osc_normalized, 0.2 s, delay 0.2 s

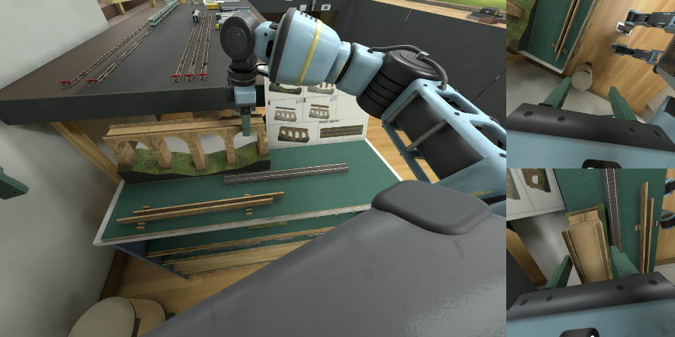R 579 -194 178, 1 0 -100, -95 31 -1, 70. L 357 167 318, 0 1 -100, -100 0 0, 70. Base. Head -26 50. Camera 188 -33 474, 58 -28 -77, -43 -90 0

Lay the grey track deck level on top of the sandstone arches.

[-0.019, -0.020, 0.096, 0.000, 0.000, 0.000, -0.27, 0.000, 0.000, 0.000, 0.000, 0.000, 0.000, -0.27, 0.000, 0.000, 0.000, 0.000, 0.000]
